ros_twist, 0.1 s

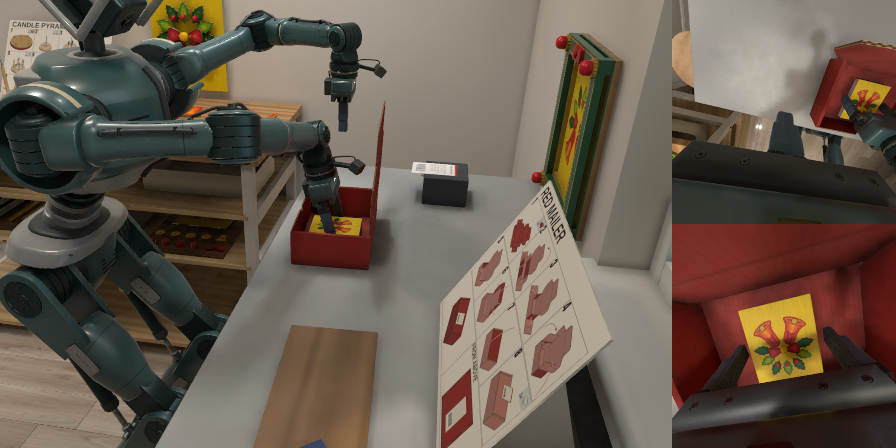R 475 105 815, 25 2 -97, 5 -100 -1, 104. L 453 326 972, 0 -1 -100, 4 -100 1, 0. Base. Camera 667 -1046 1408, -14 88 -45, 99 17 2

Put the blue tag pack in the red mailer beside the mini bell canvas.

right_twist: {linear: {x: -0.010, y: 0.001, z: 0.105}, angular: {x: 0.00, y: 0.00, z: 0.00}}
right_gripper: {position: 0.104}
left_twist: {linear: {x: 0.000, y: 0.000, z: 0.000}, angular: {x: 0.00, y: 0.00, z: 0.00}}
left_gripper: {position: 0.000}
cmd_vel: {linear: {x: 0.000, y: 0.000}, angular: {z: 0.00}}
